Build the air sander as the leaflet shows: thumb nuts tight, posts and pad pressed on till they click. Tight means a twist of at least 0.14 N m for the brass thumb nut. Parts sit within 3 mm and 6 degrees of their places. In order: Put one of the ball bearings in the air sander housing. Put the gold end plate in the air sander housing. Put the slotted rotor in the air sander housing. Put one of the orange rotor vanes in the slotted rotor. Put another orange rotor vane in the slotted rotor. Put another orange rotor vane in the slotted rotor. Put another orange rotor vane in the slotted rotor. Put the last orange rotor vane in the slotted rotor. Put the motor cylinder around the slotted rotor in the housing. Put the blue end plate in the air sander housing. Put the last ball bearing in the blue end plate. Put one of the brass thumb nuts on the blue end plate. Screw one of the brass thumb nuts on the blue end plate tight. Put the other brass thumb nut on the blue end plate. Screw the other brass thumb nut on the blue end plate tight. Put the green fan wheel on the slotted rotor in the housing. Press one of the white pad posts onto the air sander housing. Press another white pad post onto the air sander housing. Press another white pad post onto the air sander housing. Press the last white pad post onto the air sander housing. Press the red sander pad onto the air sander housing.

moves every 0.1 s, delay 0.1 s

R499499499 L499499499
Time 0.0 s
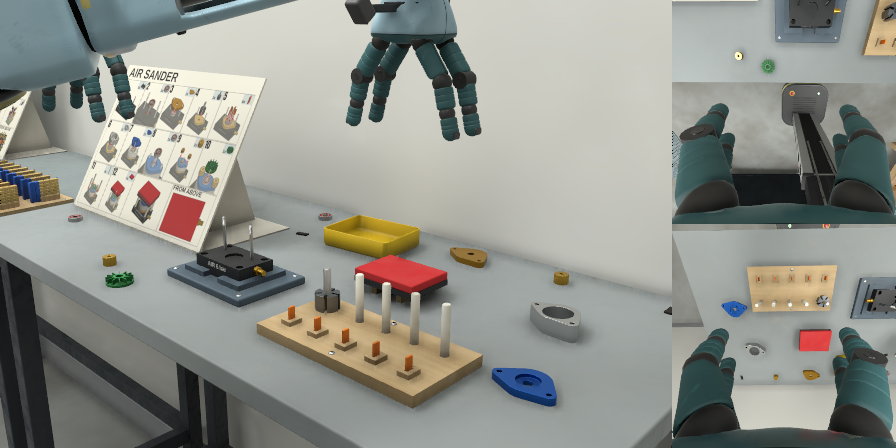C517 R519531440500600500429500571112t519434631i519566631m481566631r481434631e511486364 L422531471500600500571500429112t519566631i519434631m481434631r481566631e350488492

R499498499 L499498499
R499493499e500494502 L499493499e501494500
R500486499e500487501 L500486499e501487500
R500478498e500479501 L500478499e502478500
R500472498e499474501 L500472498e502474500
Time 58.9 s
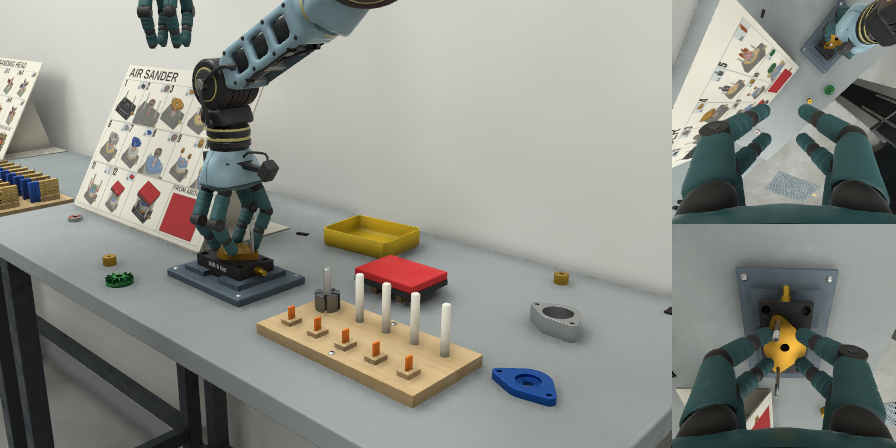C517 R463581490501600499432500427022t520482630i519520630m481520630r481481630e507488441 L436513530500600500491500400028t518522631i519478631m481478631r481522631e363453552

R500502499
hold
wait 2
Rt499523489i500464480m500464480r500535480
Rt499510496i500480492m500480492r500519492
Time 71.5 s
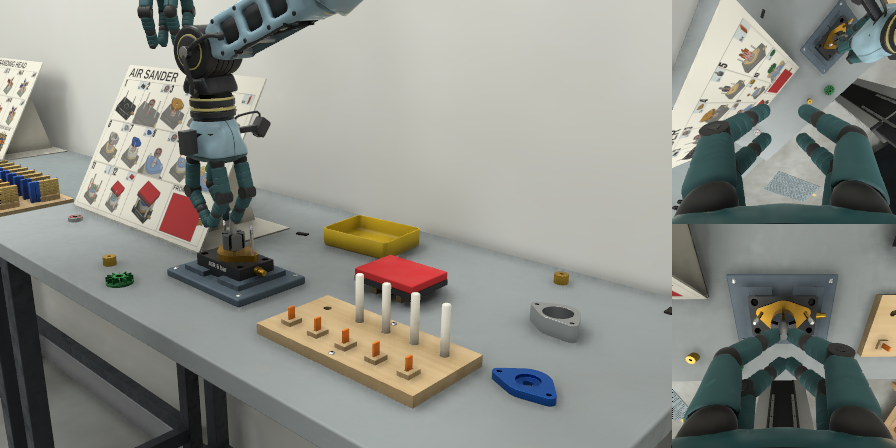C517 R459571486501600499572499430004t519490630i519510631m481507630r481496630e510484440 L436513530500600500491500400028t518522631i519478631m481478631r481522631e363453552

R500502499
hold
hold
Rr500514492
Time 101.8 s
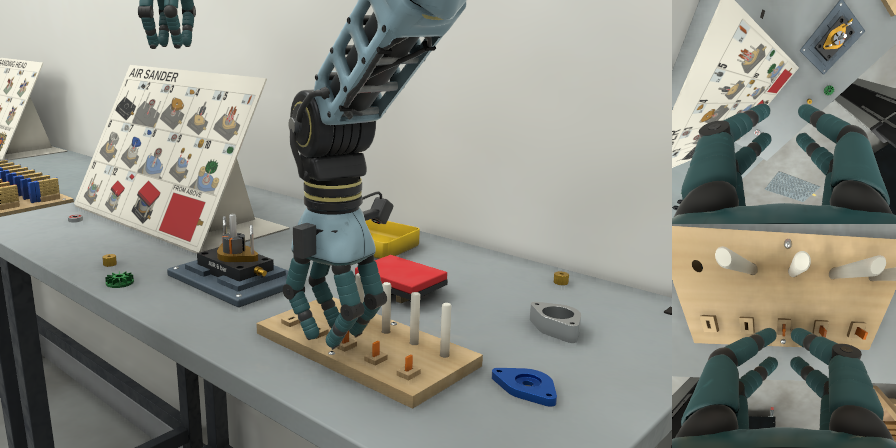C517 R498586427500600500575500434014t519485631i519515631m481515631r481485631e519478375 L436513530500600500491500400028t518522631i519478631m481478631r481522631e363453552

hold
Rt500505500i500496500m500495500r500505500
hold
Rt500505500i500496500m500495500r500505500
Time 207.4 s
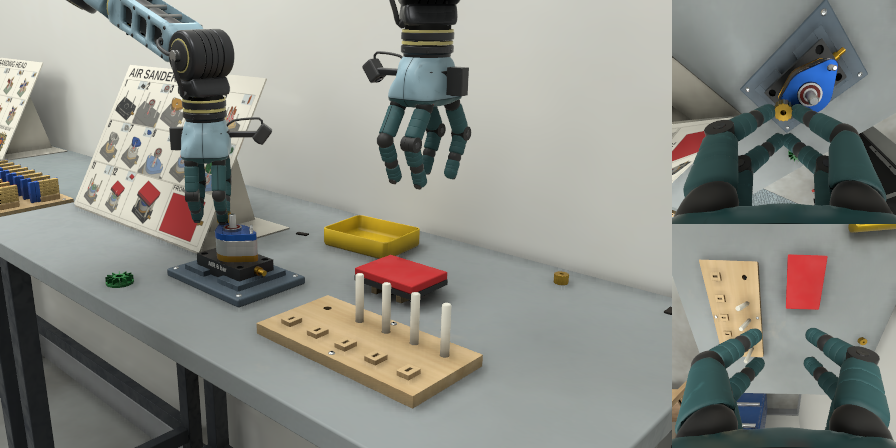C517 R525549459500600500568500574044t518470631i519530631m481531631r481469631e525466387 L454573496500600501504501400014t519514631i519484630m481494630r481505630e400490542

hold
hold
L498501499
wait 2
L498501503500524501500
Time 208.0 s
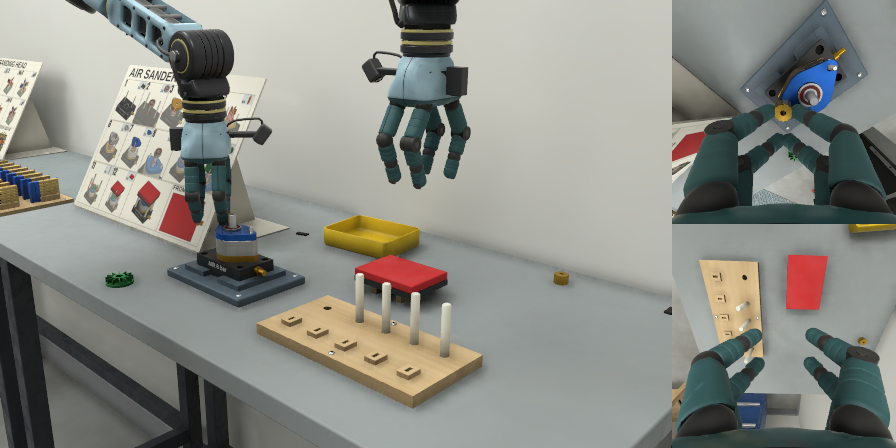C517 R525549459500600500568500574044t518470631i519530631m481531631r481469631e525466387 L454573496500600501505501400014t519514631i519484630m481494630r481505630e400490542

L499501507500548501500t500488495i500518492m500516491r500484491
L501501510500568501500i500519492
L503501510499575500500m500517491
L505501510499577500500t500489496i500520492
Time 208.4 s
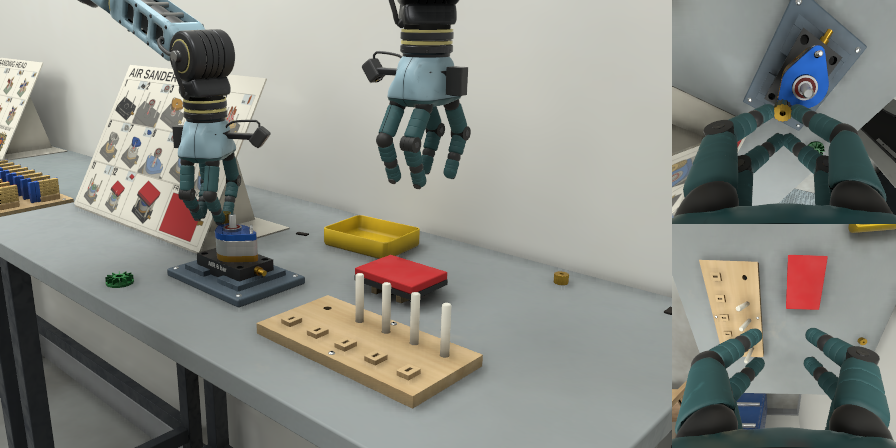C517 R525549459500600500568500574044t518470631i519530631m481531631r481469631e525466387 L454573498500600501456501410014t519513630i519484630m481494630r481505630e402485543

L507501508499577500500
L509501506500577501500
L510501503500577501500
L511501501500578500500
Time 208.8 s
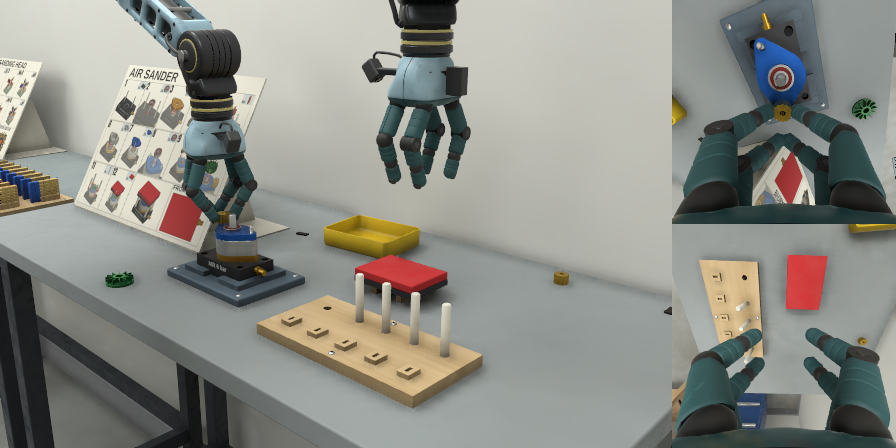C517 R525549459500600500568500574044t518470631i519530631m481531631r481469631e525466387 L457573501500600500403500475014t519514630i519484630m481494630r481505630e406479543

L510501498500573500500t500492497i500515495m500513494r500487494
L507501498500552500500t500497499i500505498m500504498r500496498
L502501498500523500500t500501500i500499500m500499500r500501500
L496501500500485500500t500503500i500497500m500497500r500503500
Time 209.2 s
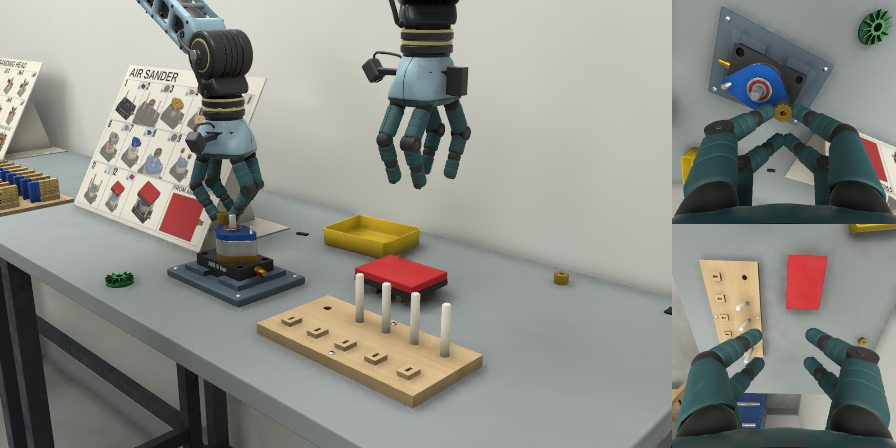C517 R525549459500600500568500574044t518470631i519530631m481531631r481469631e525466387 L460573501500600499411500546015t519514630i519483630m481494630r481506630e410476542

L491500501500455500500t500505500i500495500m500495500r500505500
L488500501501435500500t500507500i500493500m500489500r500512500
L487499500501427500500t500505500i500496500m500489500
L487500497501425499500t500501501i500501501m500491501r500509501
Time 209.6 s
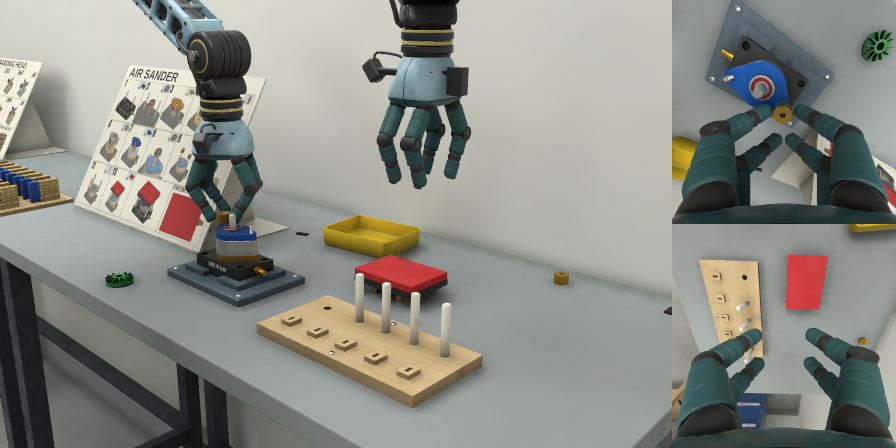C517 R525549459500600500568500574044t518470631i519530631m481531631r481469631e525466387 L458573501500600500400500501027t519520631i519478631m481487630r481513630e407479543

L488500495501425499500
L489500492501425500500
L491499490500424500500
L493499489500424500500
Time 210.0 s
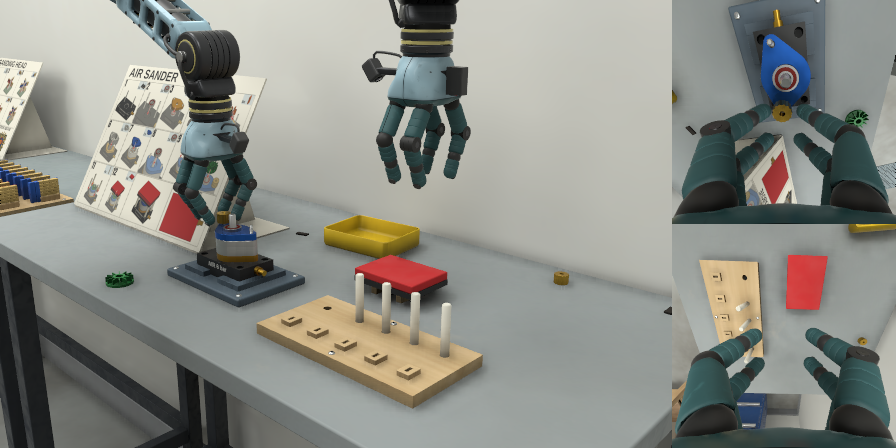C517 R525549459500600500568500574044t518470631i519530631m481531631r481469631e525466387 L455573499500600501433500426025t519520631i519479631m481480631r481519631e402485543

L496500489501428499500t500495500i500506500m500505500r500496500
L497500492501450499500t500495498i500507498m500506498r500494498
L498500497501479499500t500496500i500505500m500504500r500496500
L499500502500516500500t500497499i500507498m500505498r500494498
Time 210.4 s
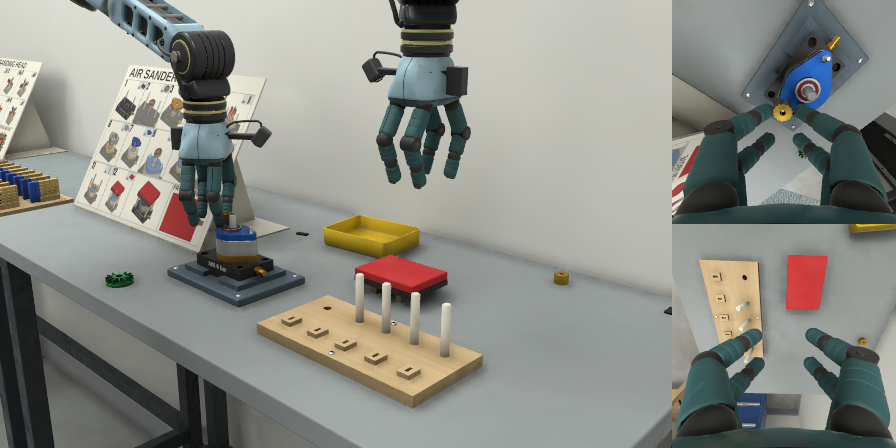C517 R525549459500600500568500574044t518470631i519530631m481531631r481469631e525466387 L453573496499600501499501400018t519516631i519482631m481484631r481516631e400490542

L500500507500546500500t500493498i500514495m500511496r500489496
L502500510499565500500t500488495i500520491m500517492r500483492
L504499510499573500500t500490495i500518492m500513494r500488494
L506499509499575500500t500490496i500518493m500507497r500493497
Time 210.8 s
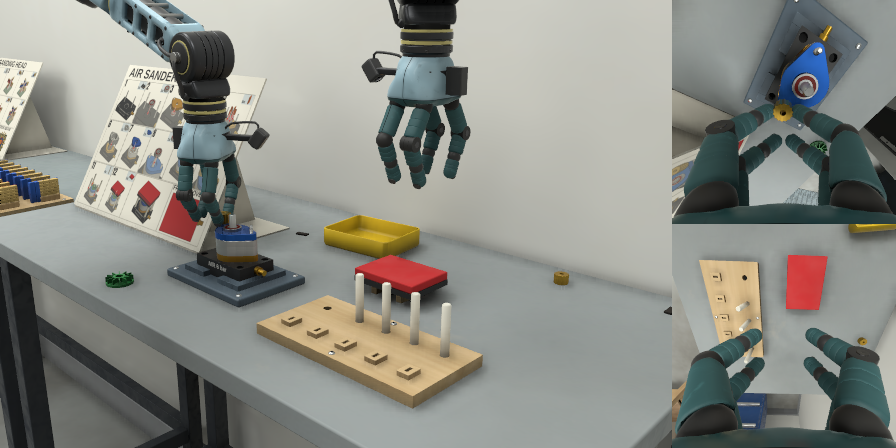C517 R525549459500600500568500574044t518470631i519530631m481531631r481469631e525466387 L454573499500600501453501411014t519514630i519484631m481494627r481506627e402485543

L509499506500576500500t500492497i500516494m500504499r500496499
L510499504500576500500t500491497m500505498r500495498
L511499502500576500500r500495498
L511499499499576500500t500492497m500505498r500496498
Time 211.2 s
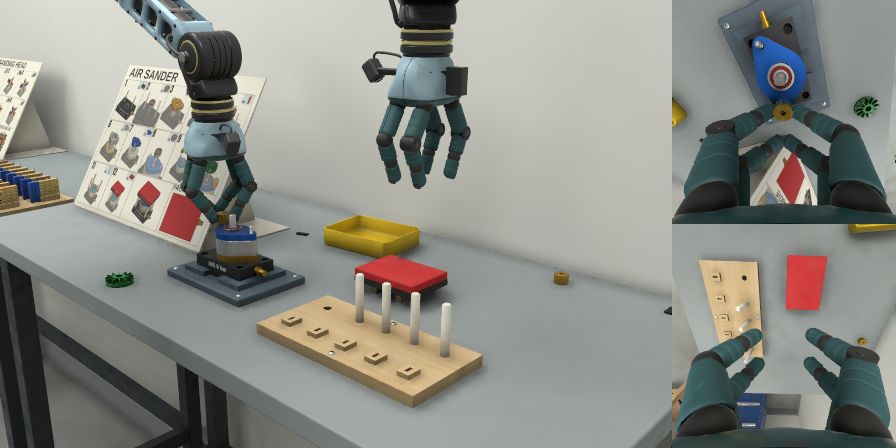C517 R525549459500600500568500574044t518470631i519530631m481531631r481469631e525466387 L457573501501600500403501477014t518514630i519484631m481494627r481506627e406480543

L510499497499572501500t500492498i500514495m500504499r500497499
L506499496500552501500t500493498i500513495m500503499
L503499497500529500500m500502500r500498500
Lt500494498i500510496m500500501r500499500
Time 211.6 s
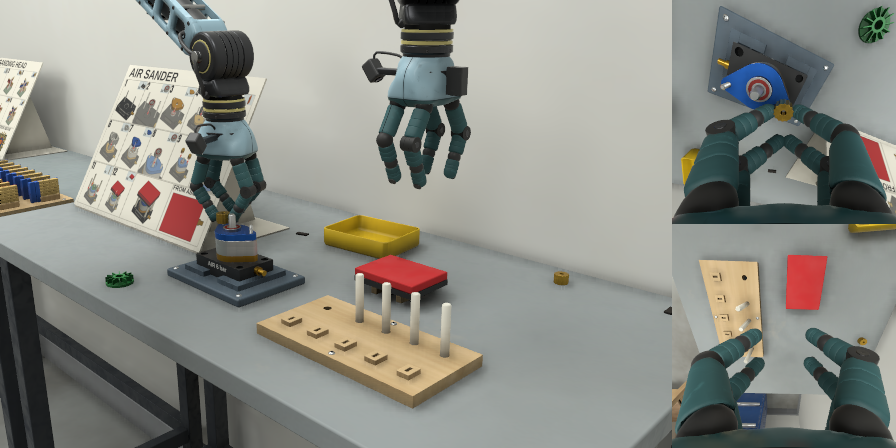C517 R525549459500600500568500574044t518470631i519530631m481531631r481469631e525466387 L460573501500600500412500547015t518515631i519484631m481494628r481507628e410477542

Lt500496499i500508498m500498501r500502501
Lt500497499i500506498m500497501r500503501
Li500505498m500496501r500504501
L498499499500498500500t500499499i500503499m500499500r500501500
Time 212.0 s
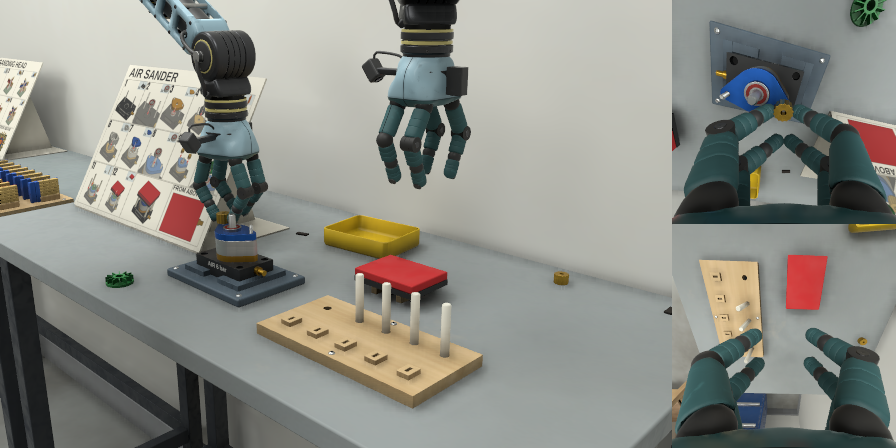C517 R525549459500600500568500574044t518470631i519530631m481531631r481469631e525466387 L461573501500600500415501552016t518515631i519483631m481491629r481509629e410476541

L498499499500497500500t500499500i500501500m500502500r500498500
L496499500500483500500t500502500i500498500m500500499r500500499
L493499501500462500500t500504500i500496500m500497500r500503500
L490500502500442500500i500496500
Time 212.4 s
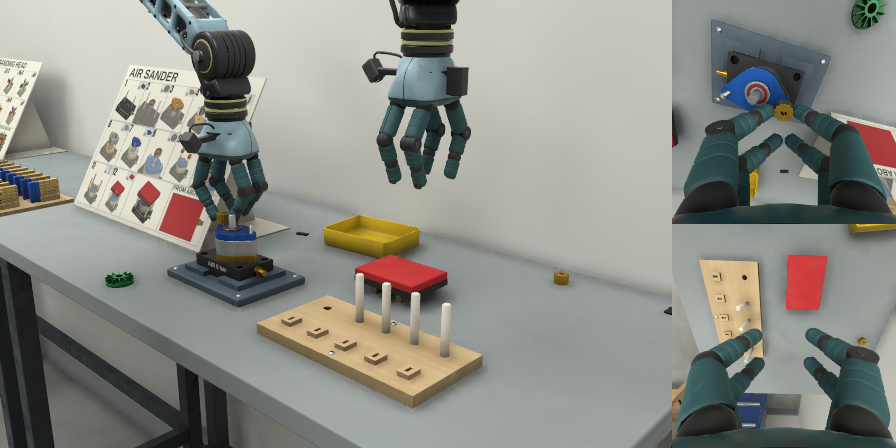C517 R525549459500600500568500574044t518470631i519530631m481531631r481469631e525466387 L460573501500600500410500544019t518517631i519482631m481491629r481509629e410477542

L487500501501430500500i500498500m500495501r500505501
L487500499501426500500m500493501r500506501
L487500496501425500500m500493501r500507501
L489499493501424499500m500494501r500506501
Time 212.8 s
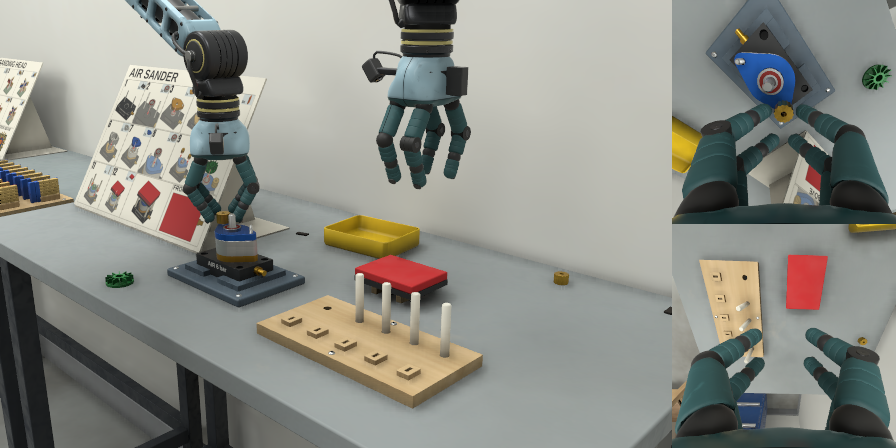C517 R525549459500600500568500574044t518470631i519530631m481531631r481469631e525466387 L457573501500600500405500470024t518520631i519479631m481485630r481515629e405481543

L490500491501424499500r500504501
L491500490501424499500m500498501
L494500489500425500500
L496500491500438500500t500496500i500505500m500504501r500497501
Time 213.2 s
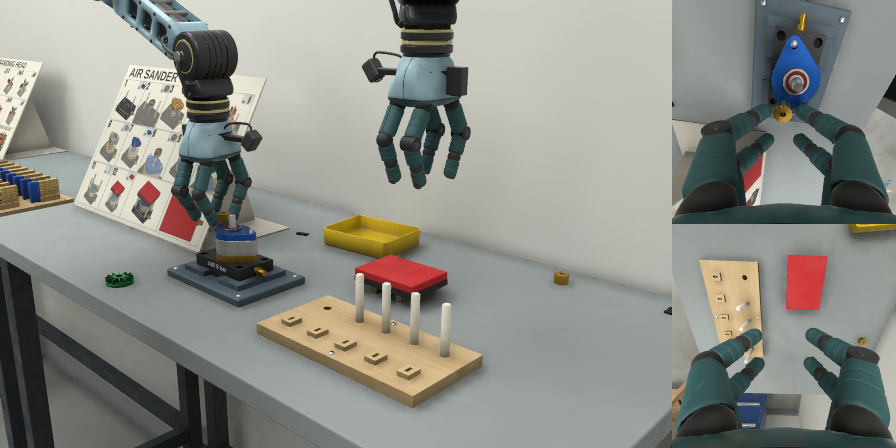C517 R525549459500600500568500574044t518470631i519530631m481531631r481469631e525466387 L454573498499600501460501408024t518520631i519479631m481480631r481519630e401487543

L498500494
L499500499500497499500t500496500i500505500m500504500r500496501
L499500505500532499500t500498499i500505498m500504498r500496499
L501499508500557500500t500494498i500512495m500510496r500490496
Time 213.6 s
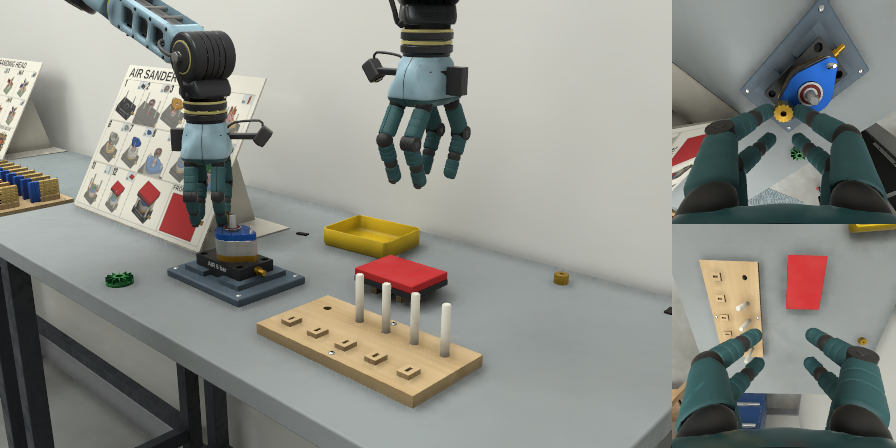C517 R525549459500600500568500574044t518470631i519530631m481531631r481469631e525466387 L454573496499600500496500400018t518516631i519482632m481484631r481516631e400489542

L503499510500570500500t500490495i500519491m500517492r500484492e512478504
L505499510500575500500t500490496i500519492
L507499508499576500500t500489496i500520492m500511495r500489495
L509499506499576500500
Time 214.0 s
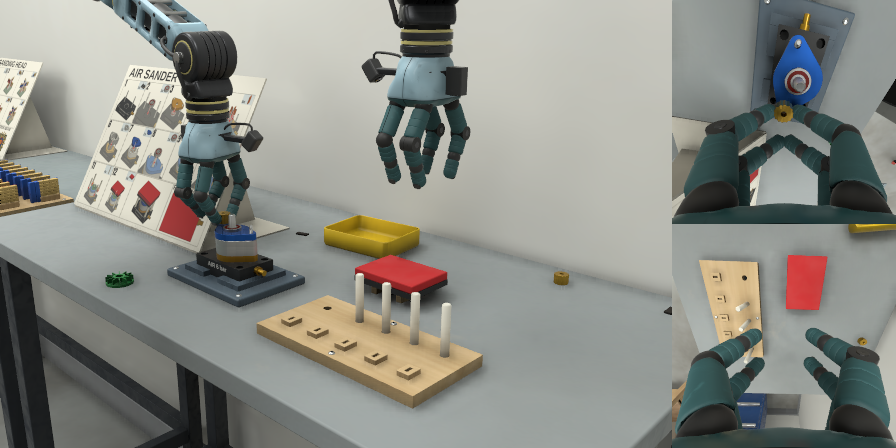C517 R525549459500600500568500574044t518470631i519530631m481531631r481469631e525466387 L455573500500600501428501431014t518515630i519485631m481494627r481506627e404482543

L510499504500576500500t500489496
L511499502500575500500
L511499499500575500500i500518492m500508497r500493497
L508499498500562500500t500494498i500509496m500504498r500496498
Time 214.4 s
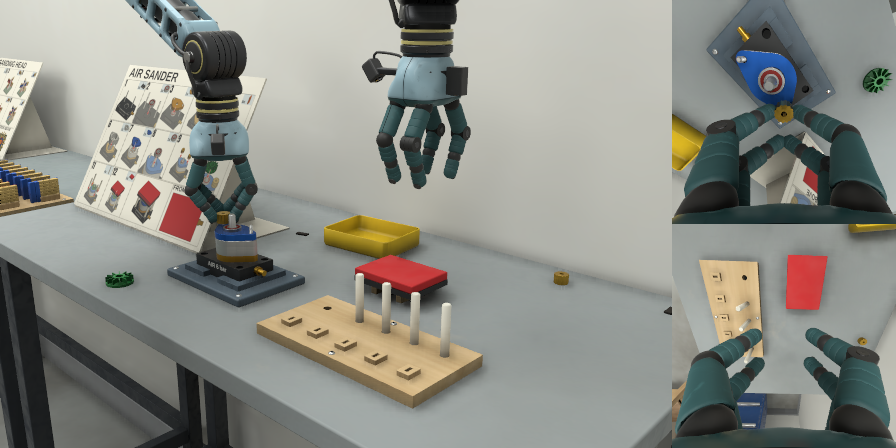C517 R525549459500600500568500574044t518470631i519530631m481531631r481469631e525466387 L459573501500600500400500508014t518515630i519485631m481494627r481506627e409478542

Lt500499500i500499500m500500499r500500499
L499499500500503500500t500502500i500498500m500498500r500502500
L494499502500468500500t500504500i500497500m500497500r500503500
L490499502500443500500m500497500
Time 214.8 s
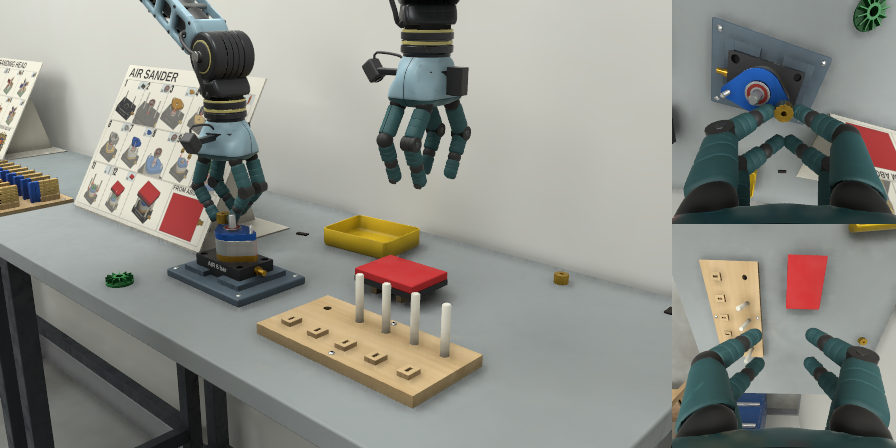C517 R525549459500600500568500574044t518470631i519530631m481531631r481469631e525466387 L460573501500600500410500544018t518517630i519483631m481493627r481508627e410477542

L487499500500430500500
L486500498500425500500i500499500m500497501r500503501
L487500496501424500500i500499500m500493502r500506502
L488500493501424500500t500500501m500492503r500508503
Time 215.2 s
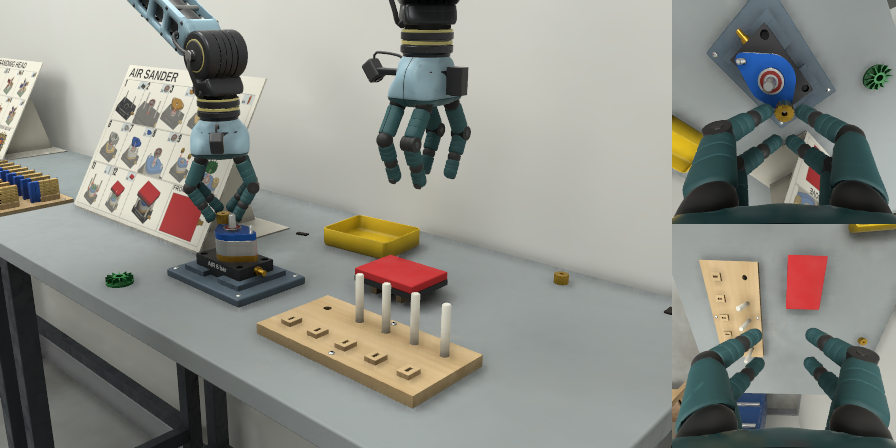C517 R525549459500600500568500574044t518470631i519530631m481531631r481469631e525466387 L457573501500600500405500470022t518519630i519481631m481490628r481510628e405481543

L490500491501425500500t500501501i500499500m500492503r500508503
L492500490501425499500
L495500489501425499500m500496501
L496500490501438499500t500498500i500503500m500501500r500499500
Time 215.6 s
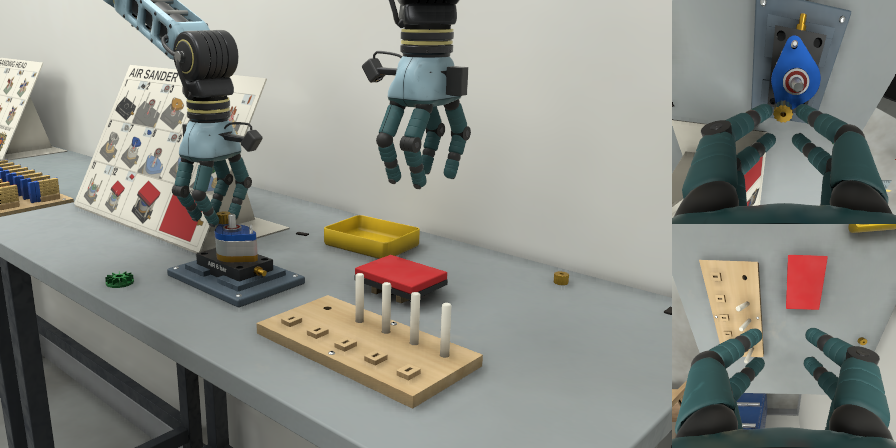C517 R525549459500600500568500574044t518470631i519530631m481531631r481469631e525466387 L454573498499600501460500409024t518520631i519480631m481482631r481518631e401487543

Lt500494498i500509497m500508497r500492497
L498499500500497500500t500498500i500502500m500501500r500498500
L499499505499532500500t500495498i500508497m500507498r500492498
L501499509499557500500t500492497i500515495m500512496r500488496
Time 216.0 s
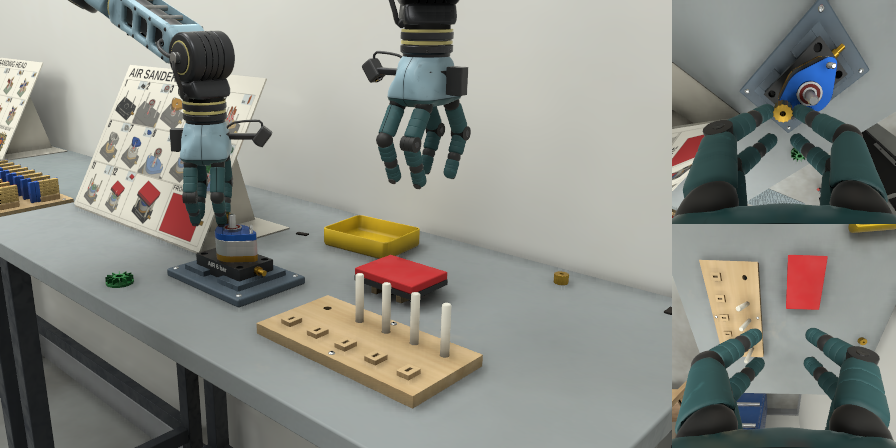C517 R525549459500600500568500574044t518470631i519530631m481531631r481469631e525466387 L454573496499600501496501400018t518517630i519482631m481485630r481515630e401488542

L503500510499570500500t500489495i500518492m500516493r500484493
L506499510500575500500m500512495
L507499508500575500500t500489496i500519492m500509496r500491496
L509499506500576500500m500508497r500492497
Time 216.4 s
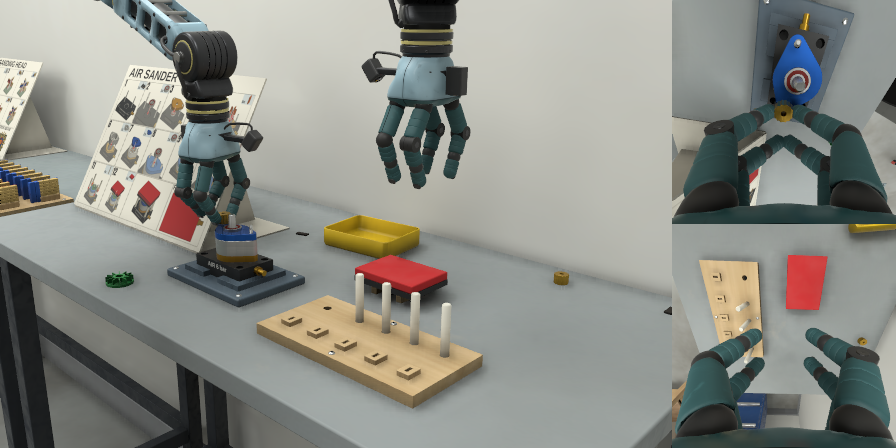C517 R525549459500600500568500574044t518470631i519530631m481531631r481469631e525466387 L455573500500600501428500431014t518515629i519484630m481494627r481506627e404483543

L510499504499576500500i500518493
L511499502499576500500
L511499499499575500500
L509499498500563500500
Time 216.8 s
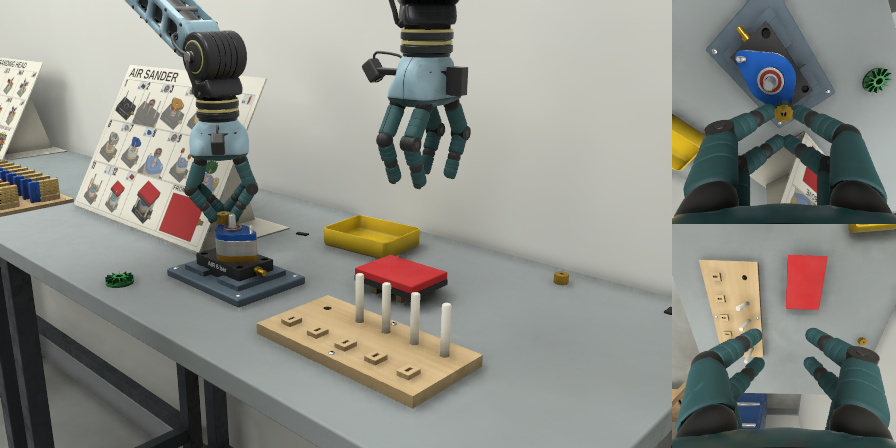C517 R525549459500600500568500574044t518470631i519530631m481531631r481469631e525466387 L459573501500600500400500509014t518515630i519485630m481494627r481506627e408478542

L505499498500540500500
hold
L500499500500506500500
L499499500
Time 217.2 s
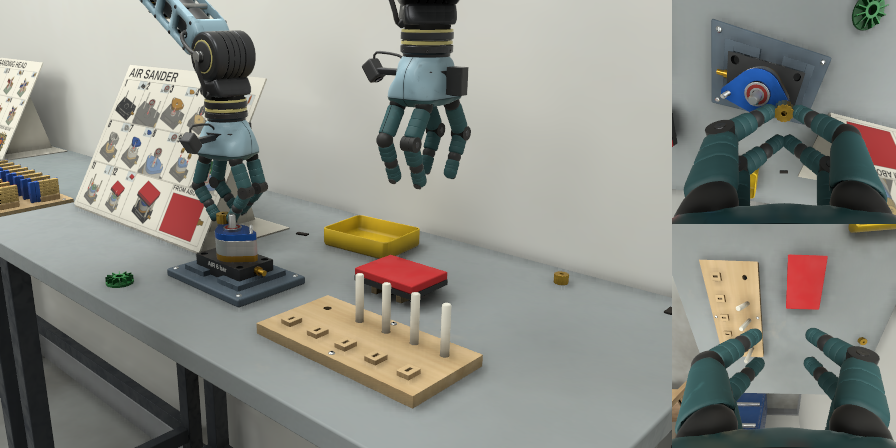C517 R525549459500600500568500574044t518470631i519530631m481531631r481469631e525466387 L461573500500600500414500552014t518515630i519485630m481494627r481506627e411476541

hold
Lt500492497i500514495m500506497r500494497
L499499500500498500500t500497499i500505498m500502499r500498499
L498499501500492500500t500501500i500499500m500499500r500501500
L495499502500473500500t500503500i500497500m500497500r500503500
